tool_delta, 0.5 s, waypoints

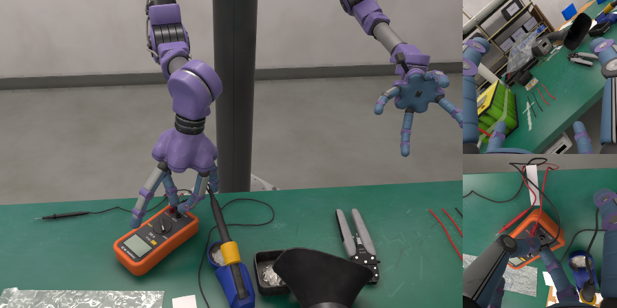R -116 644 638, -17 97 -19, 74 0 -67, 4, tips 0 -12 178, 115 0 178, 0 12 178, -114 0 177. L 477 566 853, -22 7 -97, -97 -13 21, 195, tips 0 110 179, 110 0 179, 0 -110 179, -110 0 179. Camera 723, 0 62 78, 100 0 0

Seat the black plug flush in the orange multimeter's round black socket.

R503504503511497538496t500515491i500500499m500477485r499500500 L500500500
